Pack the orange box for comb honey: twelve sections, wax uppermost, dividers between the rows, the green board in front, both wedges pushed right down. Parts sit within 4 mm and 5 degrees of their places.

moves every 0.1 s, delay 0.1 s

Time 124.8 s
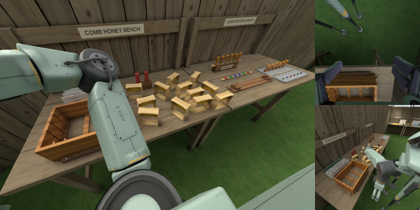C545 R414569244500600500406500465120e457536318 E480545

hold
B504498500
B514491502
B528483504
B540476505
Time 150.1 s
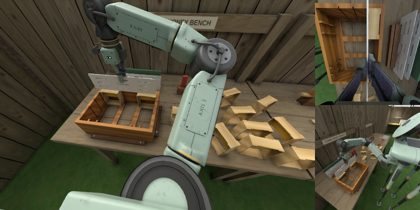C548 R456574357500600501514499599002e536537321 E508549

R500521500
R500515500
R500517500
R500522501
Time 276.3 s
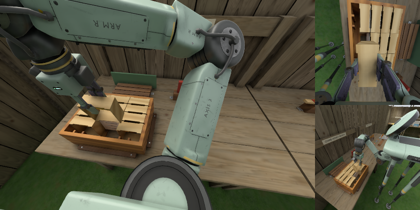C548 R447564308504599516512484598039e530527317 E508549

R489511499
R496510500
R499508500
hold
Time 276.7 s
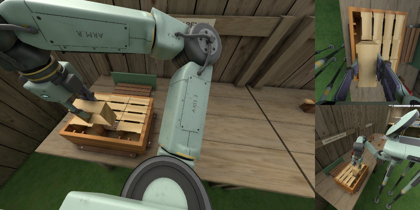C548 R440567307503599516514483598039e523529321 E508549

R501501501
hold
R500500500
R500502500
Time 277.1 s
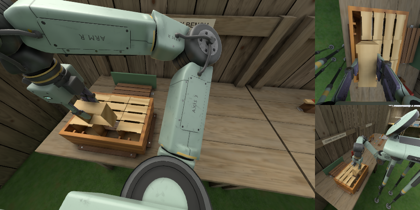C548 R440569307503599516514483598039e523529322 E508549

R500509500
R500517501
R500518501
R500515500
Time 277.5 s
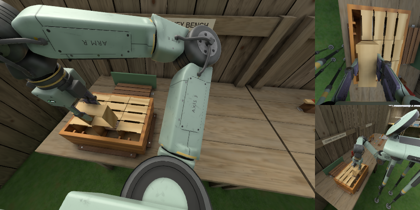C548 R440573307503599517514483598039e523530322 E508549

R500517500
R500522500
R500532499
R500540499
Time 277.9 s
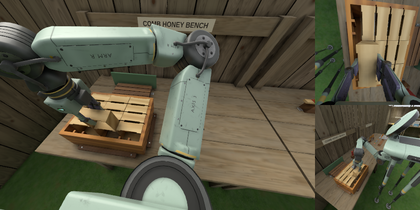C548 R440581307503599516514483598039e524533324 E508549

R500541501501500500500e498520511
R500538502e496533517
R500528501e497528514
R500517500
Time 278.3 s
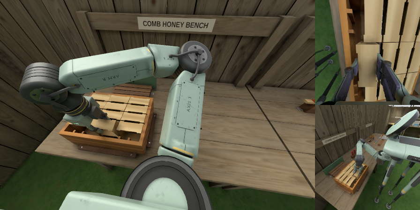C548 R440598308503598517514483597039e523542329 E508549

R500507500
hold
hold
R500500500500500500510
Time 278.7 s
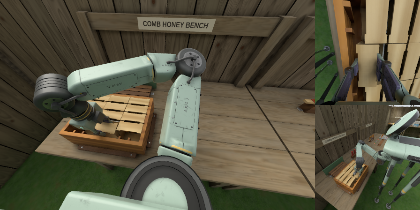C548 R440603308503598517514482597039e523546330 E508549

R500500500500500500506
hold
hold
R500493500
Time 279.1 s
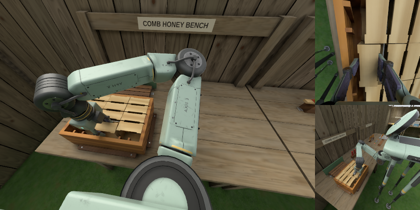C548 R440603308503598517514483598045e523546330 E508549

R500483500
R500471502
R501458503
R502458514499500500500
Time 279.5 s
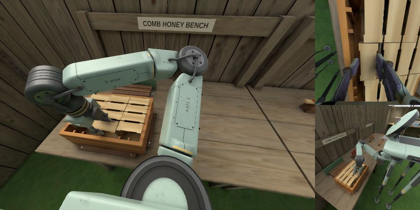C548 R440596308503598517514483597045e523543329 E508549

R505471532498500500500
R507486546498501500500e514512501
R508494551498501500500
R508498552498500500487
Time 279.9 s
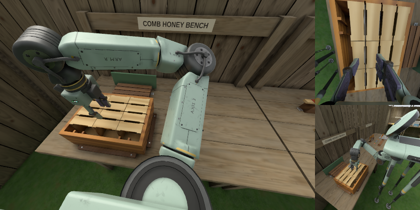C548 R442583317503599515514485598045e527542327 E508549

R508500552498500500500e511504498
R508501553498500500500e509495495
R509501552498500501500
R509501552
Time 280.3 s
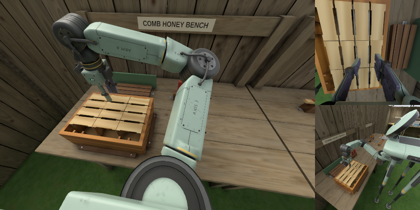C548 R446582342502599510514489598034e531544327 E508549

R508501553499500500500
R507501552498500500500
R508501552498500500500
R508501552499500500500
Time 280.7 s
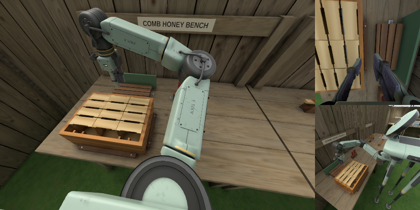C548 R449582364501600506515493599032e529547329 E508549

R508501552499500501500
R507501553499500501500
R508501553499500500500
R507501549499500500500
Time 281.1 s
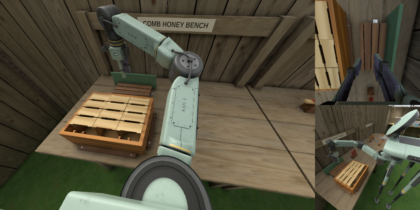C548 R453582387500600503515497599032e520549332 E508549

R506502547499500500500
R505506538
R504510527
R503511517501500500500
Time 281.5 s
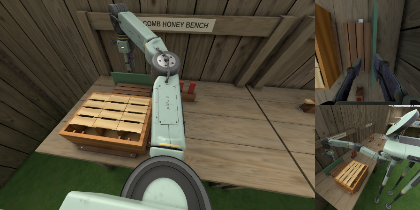C548 R456583406500600499515501599032e503549334 E508549

R500510508
R499507502
R500504500
R500501500
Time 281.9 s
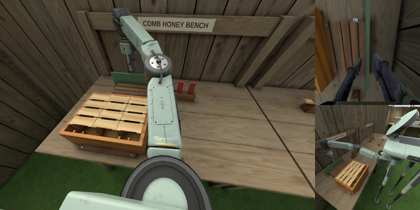C548 R457587410500600500515500599032e499551335 E508549

hold
hold
hold
R500512500
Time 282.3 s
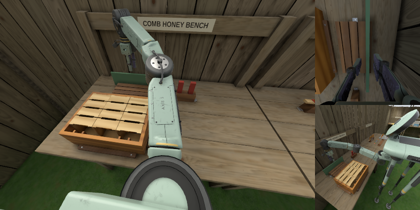C548 R457587410500600500515500599032e500552335 E508549

R500524500
R501530501
R501527501499500500468
R500518500
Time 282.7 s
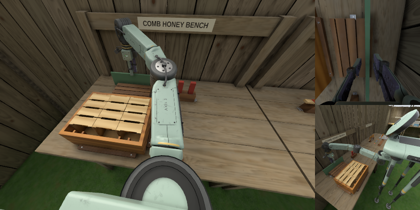C548 R457597410500600500515500599032e504556336 E508549

R500510500500500500500
hold
hold
hold
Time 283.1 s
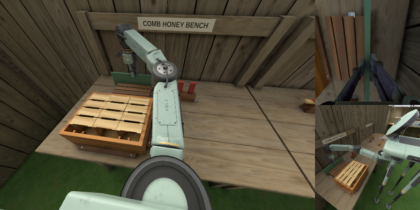C548 R457601410500600500515500599012e505558336 E508549

R500487500
R500473500
R499458498
R499449495
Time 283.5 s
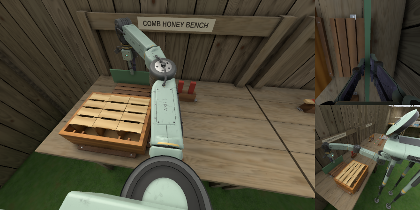C548 R457594410500600499515501599012e503556336 E508549

R498446488
R497449479
R496456468
R495466460
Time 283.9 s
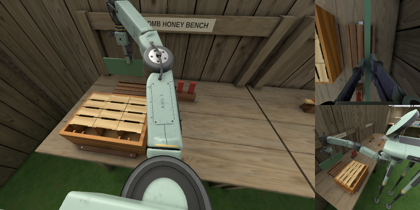C548 R456571404500600500515500599012e499545332 E508549

R494476453
R493484448
R492491445e532498494
R492495444
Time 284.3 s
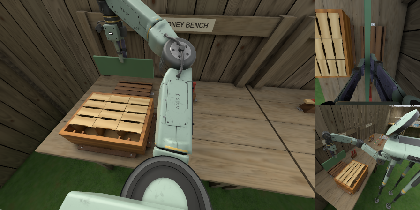C548 R453562383500600501515499599012e513538329 E508549

R492499444
R492500443
R492500443499500500500
R492500444
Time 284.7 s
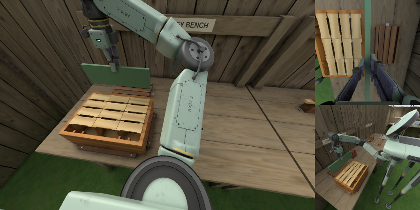C548 R450561362500600501515499599012e524538326 E508549

R491500445
R492500445
R492500445
R492500443
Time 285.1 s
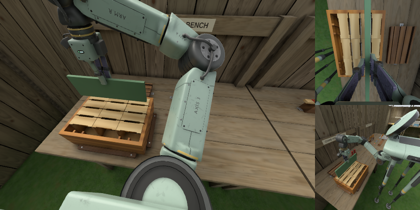C548 R446561335500600501515499599012e528535323 E508549

R492500444
R491501446
R492503453e493493498
R494506462e493497501
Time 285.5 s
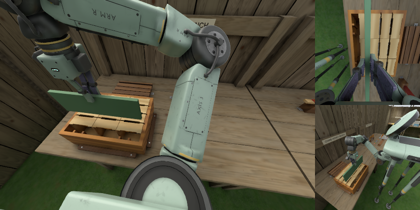C548 R442562312500600501515499599012e528530320 E508549

R496509476e493506507
R498511488e492515512
R499510495e495515510
R499507499
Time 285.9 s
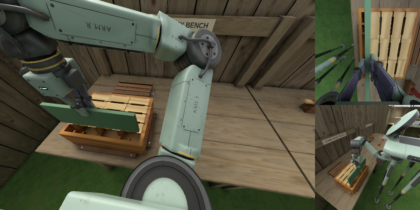C548 R441566303500600500515500599012e525532323 E508549

R500504499
hold
hold
hold
R500508500
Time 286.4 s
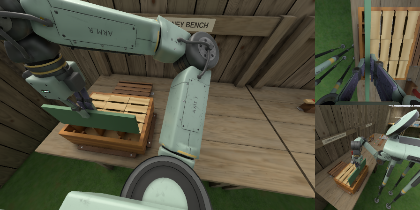C548 R441567303500600500515500599012e525534324 E508549

R499517500
R499518500
R500516500
R501517500
